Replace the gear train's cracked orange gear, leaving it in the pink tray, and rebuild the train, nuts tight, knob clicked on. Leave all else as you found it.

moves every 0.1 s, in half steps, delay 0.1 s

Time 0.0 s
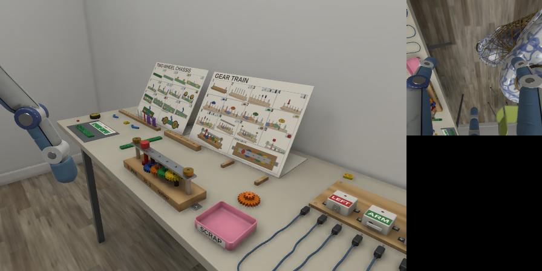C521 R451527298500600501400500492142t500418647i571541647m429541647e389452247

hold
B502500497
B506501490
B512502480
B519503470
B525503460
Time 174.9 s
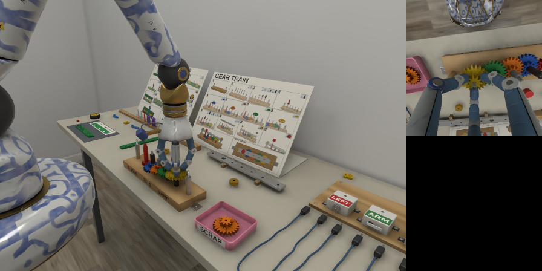C521 R485584404500600500493500600024t500481646i519510646m484509646e447457371

hold
Rt501506497i487494494m508497496
hold
hold
hold
R501498498t501505498i489495495m507497497
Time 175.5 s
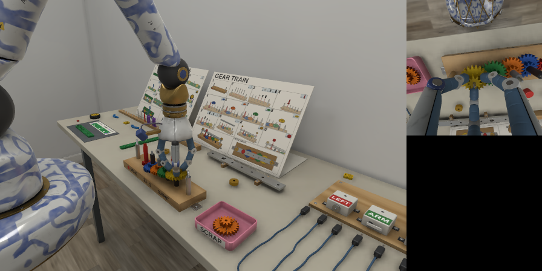C521 R485584404500600500493500600024t500481645i518510646m484509646e447457371

Rt500502499i495498498m503499499
R500498500t500499500i501500500m500501500
Rt500499500i501500500m499501500
Rt500498500i502501500
R500494500t500498500m498501500
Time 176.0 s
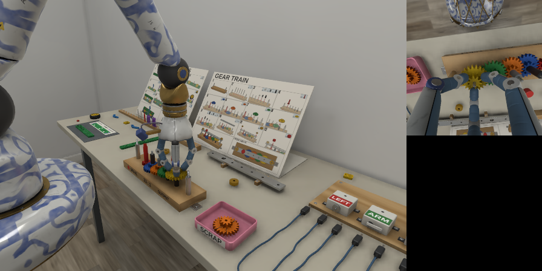C521 R485583403500600500493500600027t500479646i520511647m482510646e447457371

R500478500t500496500i504502500m496502500
R503460502500504500500t500490500i508505500m490506500
R517454510500512500500t500486501i511507500m487508500
R538460522499520502500i509505500
R565474539499530502500t500494500
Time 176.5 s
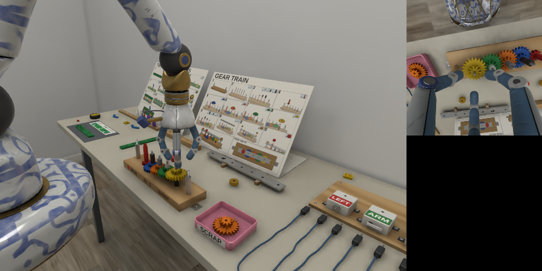C521 R487575405500600500499500600051t500466646i529517647m471517646e443454369

R585488553500538500500t500497500
R594498558501540498500
R595502559501540498500
R598502558501540498500
R598504558501540498500
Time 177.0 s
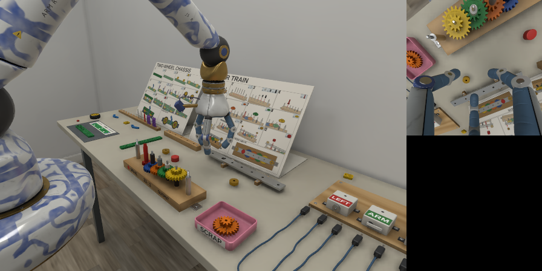C521 R511572419499600500534501594060t500462646i533519647m467519646e455464378

R594518558501542498500
R588536552499540497500
R569562541499538497500
R544582528502536497500
R522574513502528497500
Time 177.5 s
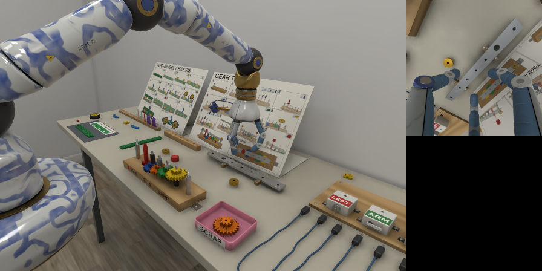C521 R533582433498600499566502575060t500462646i533519647m467519646e470487391

R509552505502520497500
R502528501
R500510500501504498500
hold
hold
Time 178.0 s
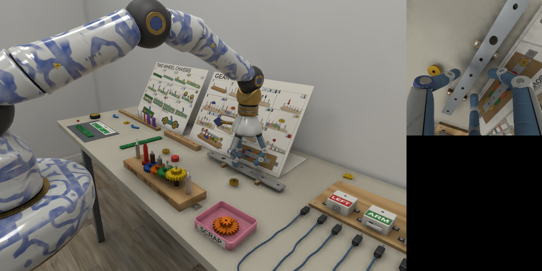C521 R535592434500600500575500566060t500462646i533519647m467519646e473495394

R500514500
R501526498
R501526498
R500516500
R498508499
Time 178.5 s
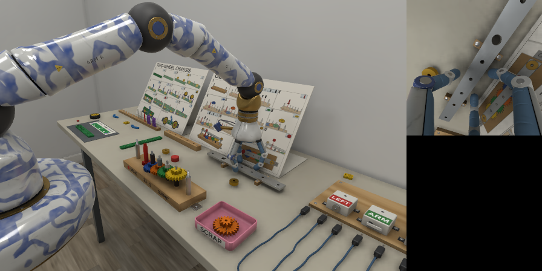C521 R535596434500600500575500566060t500462646i533519647m467519646e474498395

hold
R500500500
hold
Rt500503500i497499500m502499500
Rt500508500i493496500m507496500
Rt500512500i489494500m510494500
Rt500512500i489494500m510494500
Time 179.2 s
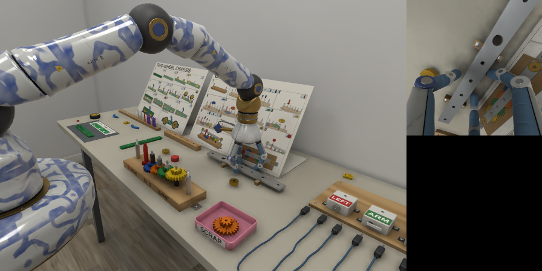C521 R535597434500600500575500566057t500464646i531518647m468518646e474498395

Rt500509500i490494500m510494500
Rt500502499i498498499m501499499
Rt500506497i496495497m503496497
Rt500510495i493493494m506493495
R500496500i493492496
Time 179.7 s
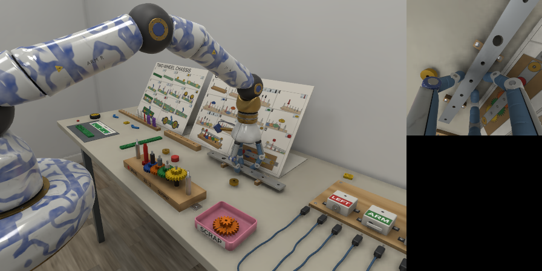C521 R535597434500600500575500566038t500472647i521514647m478514646e474498395

R500478500t500509497i493494496m507495497
R498456499
R492430498
R481410496
R460414493
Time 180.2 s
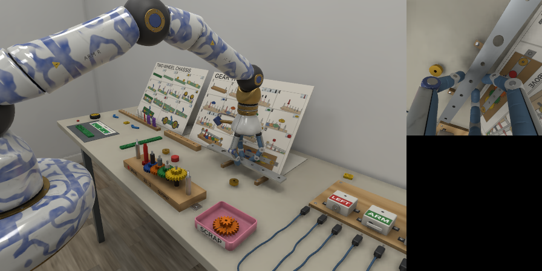C521 R534588433500600500575500566033t500472647i518513644m482514644e472493394

R437432488
R415460482
R398484479
R392496478
R390498477
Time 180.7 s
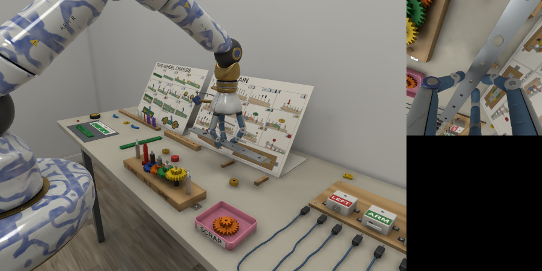C521 R516574430501600501575499566032t500472647i517513644m482514644e458472388

R390498477
R390498477
R394498479
R405500481
R428506485
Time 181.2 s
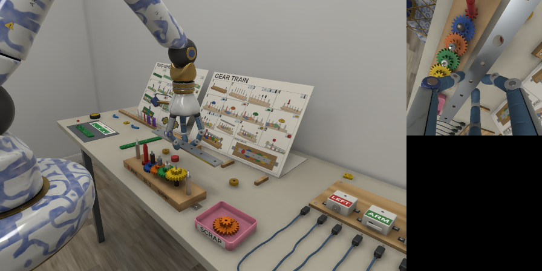C521 R486574424501600501575499566032t500472647i517513644m482514644e441458383

R453510489
R478508494
hold
hold
hold
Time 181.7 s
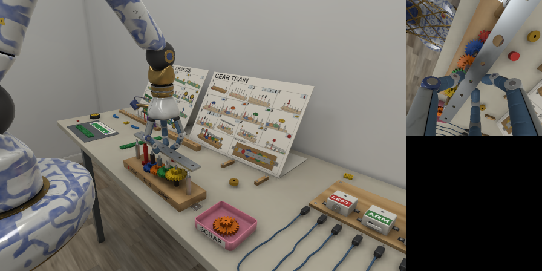C521 R475576422500600500575500566032t500472647i517513644m482514644e436455381

R498500499
R495500497
R491500495
R491500492
R492500493
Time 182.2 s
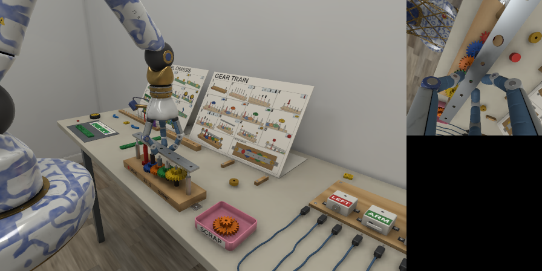C521 R474576421500600500575500566032t500472647i517513644m482514644e436454381

R494502494
R495506497
R498508499
R500508500
R501508498
